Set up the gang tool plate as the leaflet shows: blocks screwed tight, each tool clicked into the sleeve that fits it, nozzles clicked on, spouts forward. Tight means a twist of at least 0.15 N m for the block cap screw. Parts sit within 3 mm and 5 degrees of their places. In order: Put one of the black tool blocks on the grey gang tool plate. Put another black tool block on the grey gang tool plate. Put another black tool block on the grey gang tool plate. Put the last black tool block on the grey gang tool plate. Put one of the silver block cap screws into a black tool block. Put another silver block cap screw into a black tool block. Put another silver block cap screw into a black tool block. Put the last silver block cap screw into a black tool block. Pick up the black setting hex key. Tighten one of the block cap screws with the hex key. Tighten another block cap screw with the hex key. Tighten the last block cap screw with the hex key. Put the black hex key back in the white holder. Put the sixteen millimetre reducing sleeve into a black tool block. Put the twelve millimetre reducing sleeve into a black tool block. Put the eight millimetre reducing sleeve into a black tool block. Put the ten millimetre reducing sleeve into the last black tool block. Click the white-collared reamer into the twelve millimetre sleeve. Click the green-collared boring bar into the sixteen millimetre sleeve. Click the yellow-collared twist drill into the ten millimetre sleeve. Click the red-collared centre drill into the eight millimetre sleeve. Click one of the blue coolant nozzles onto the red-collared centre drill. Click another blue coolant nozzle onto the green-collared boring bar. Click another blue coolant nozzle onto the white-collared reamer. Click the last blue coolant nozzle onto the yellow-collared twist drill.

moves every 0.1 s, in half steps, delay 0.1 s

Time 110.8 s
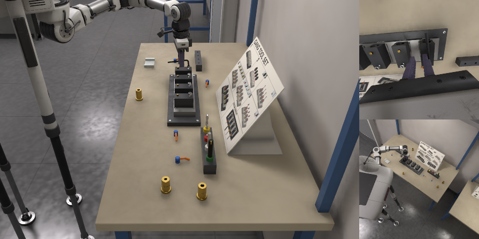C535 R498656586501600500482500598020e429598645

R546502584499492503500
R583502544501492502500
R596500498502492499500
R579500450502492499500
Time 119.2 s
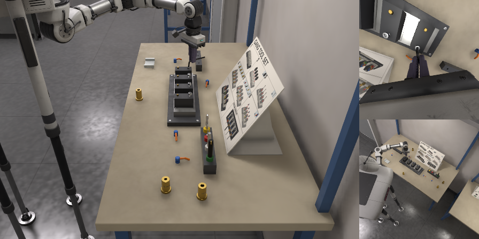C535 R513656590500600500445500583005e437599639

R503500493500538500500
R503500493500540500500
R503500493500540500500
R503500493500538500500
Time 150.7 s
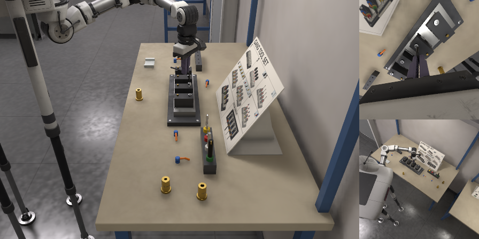C535 R504650549497600502443500418005e450587619

hold
hold
hold
hold
R500504500496500500500
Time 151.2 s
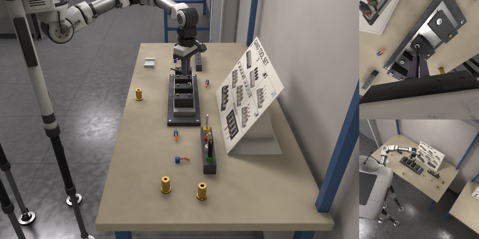C535 R504651550497600503444501417005e450587618

R500508500494500502500
R501508502
R502504499
R502504499
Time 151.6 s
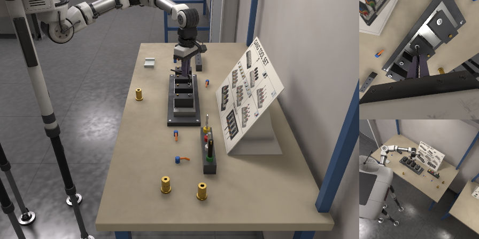C535 R504653550496600500444498417005e450589620

R500506500
hold
R500506500
R500506500500500500500
hold
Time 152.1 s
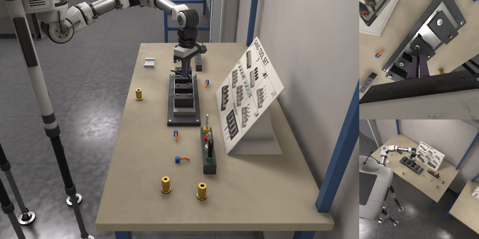C535 R504653550497600500444498417005e450589620

hold
hold
R500508500
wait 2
R500502500
R500498500
R500496500
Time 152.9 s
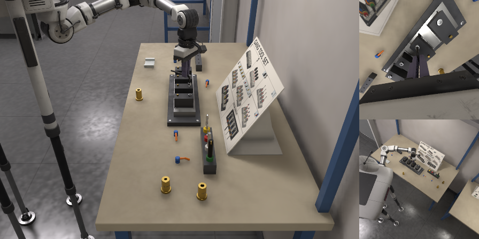C535 R504653550497600500444498417005e450589620

hold
hold
R500500500
R500502500
R498504501
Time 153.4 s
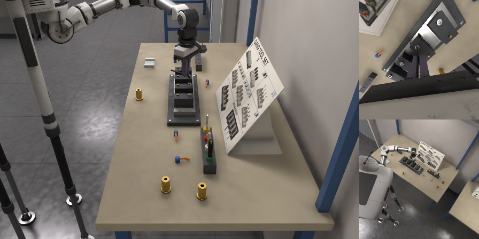C535 R504653550497600500444498417005e450589620

R498504501
R500504500
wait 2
R500500500
R500498500
R500496500
hold
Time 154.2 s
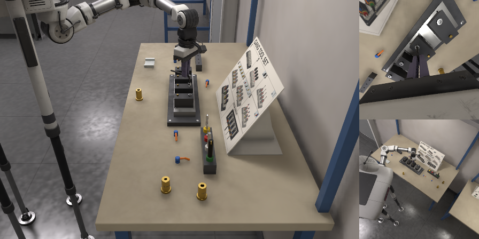C535 R504653550497600500444498417005e449589620

hold
R502502499
R502504499
R500504500
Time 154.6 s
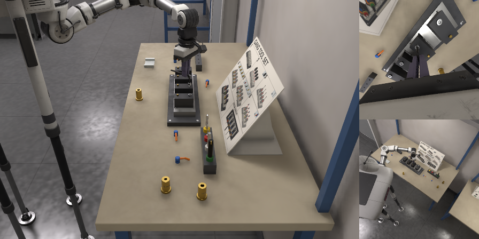C535 R504653550497600500444498417005e450589620

R500504500
R500504500
hold
hold
R500506500
R500508500
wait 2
R500502500
R500498500
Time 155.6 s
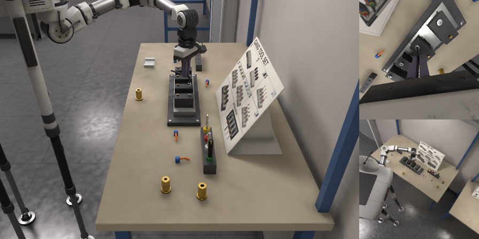C535 R504653550497600500444498417005e450589620

R498496501
hold
hold
R500502500
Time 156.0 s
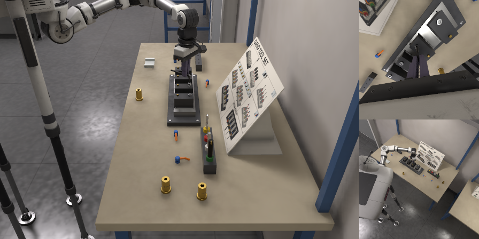C535 R504653550497600500444498417005e449589620

hold
R500504500
R501502497
R501502497
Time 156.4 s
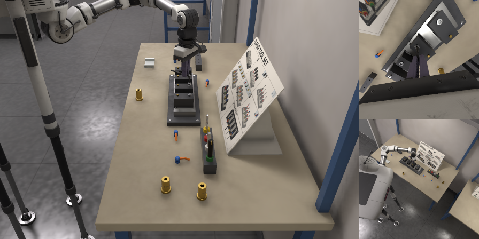C535 R504653550497600500444498417005e450589620

R499502498
R498502501
R498502504
hold
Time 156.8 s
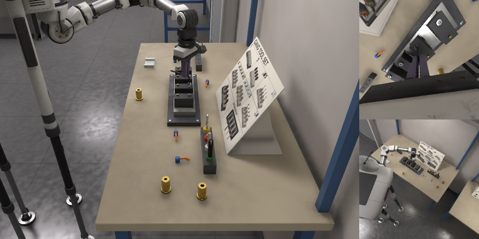C535 R504653549497600500444498417005e449589620

R500502504
R502502503
R504502502
R504502500
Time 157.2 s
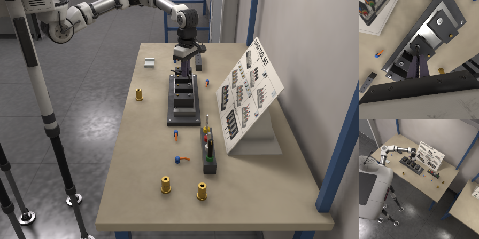C535 R504653550497600499443498418005e449589620

R503502498
R501502497
hold
R499500498
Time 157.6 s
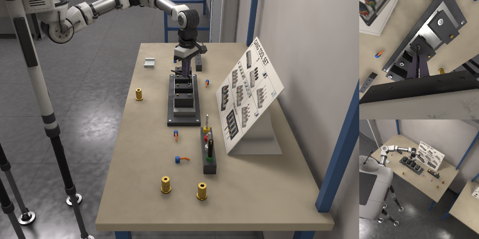C535 R505653550496600500444498417005e450589620

R497500499
R497502499
hold
hold
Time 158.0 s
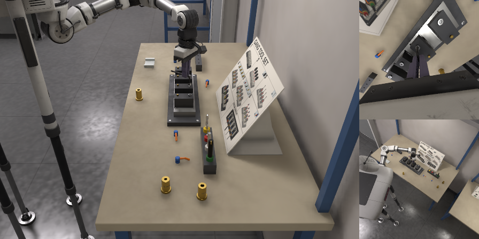C535 R504654550497600500444498417005e449589620

R500504500
R500506500500500500514
hold
hold
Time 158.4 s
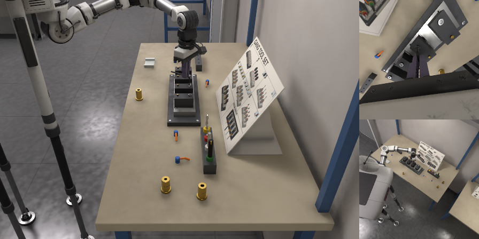C535 R504654550497600500444499417009e450589620

hold
hold
hold
R498488501499500498500
R496476498498500494500
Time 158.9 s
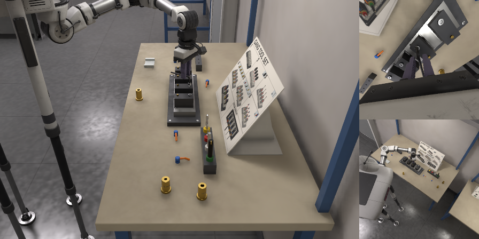C535 R504653550498600500444498417019e449589620

R486476492
R474484488501500497500
R469496482
R473506477
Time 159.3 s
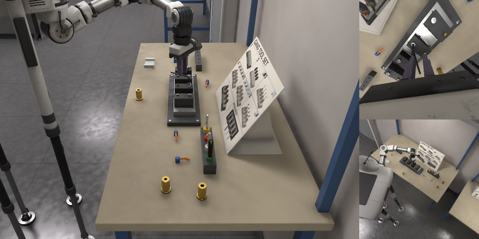C535 R499650547500600500444500417019e448586621

R483518480
R491528494
R496526517500498500500
R503514538500496500500
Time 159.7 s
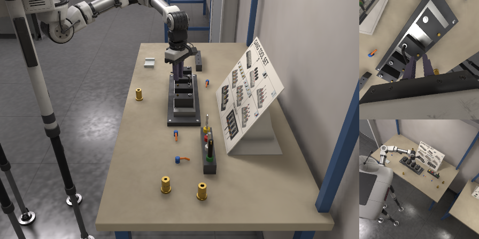C535 R497655546500600500444500417019e448588622

R524506556500492500500
R550502560500488500500
R579502538500488500500
R594500502500488500500
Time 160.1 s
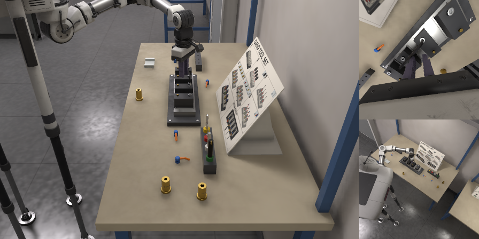C535 R507655557500600500451500413019e447590624

R581500453500486500500
R552500417500486500500
R501500405502486499500
R452500414501486497500
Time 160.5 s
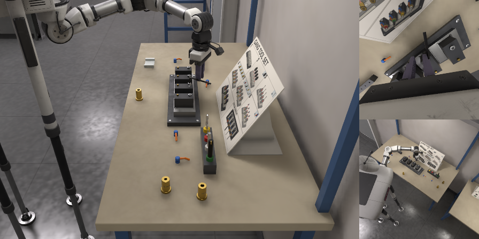C535 R518656543499600500460500408019e456592608

R417498456501486497500
R404498502499486498500
R422500552498486501500e457490575
R455502586499486503500
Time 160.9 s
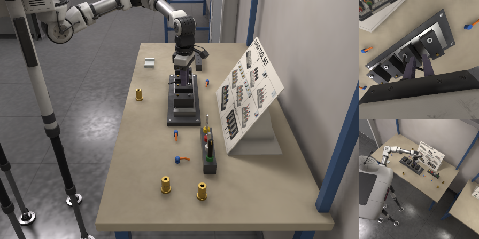C535 R500655542501600500470500405019e451588617

R507502593499486503500
R553500580500486500500
R584502539500486500500
R596502491501486502500
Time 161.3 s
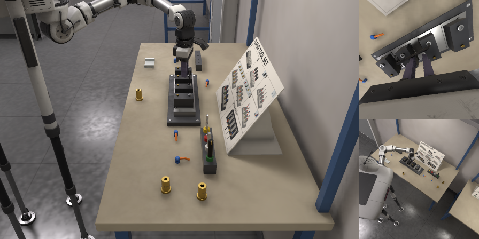C535 R509656557500600499481499402019e447589623

R575500443501486502500
R537500410502486499500
R485500405501486497500
R440500424501486497500
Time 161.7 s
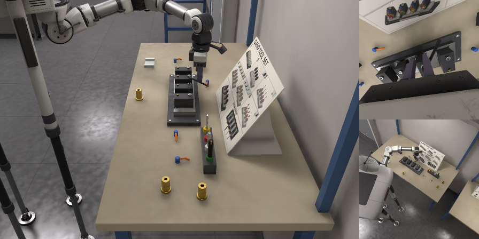C535 R517656541500600500491500400019e456591608

R411500469499486498500
R405500518500486500500
R431500563500486500500
R470500590498486501500
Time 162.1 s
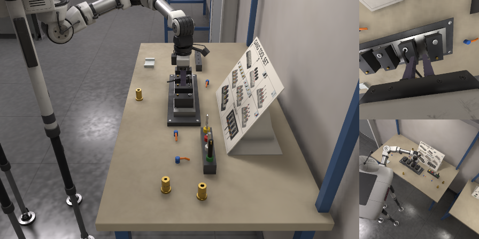C535 R499656543501600500502500400019e450586618

R523500592498486501500
R565502572499486503500
R589502524501486502500
R593502474500486500500
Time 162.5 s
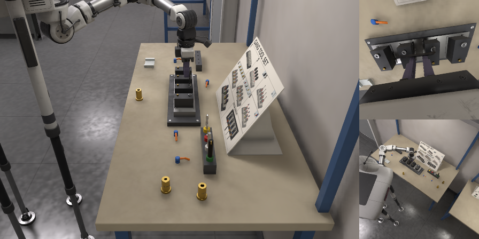C535 R510656557500600499513499401019e448588622

R565500430502486499500
R524500407502486499500
R471498409501486497500
R429500434501486497500
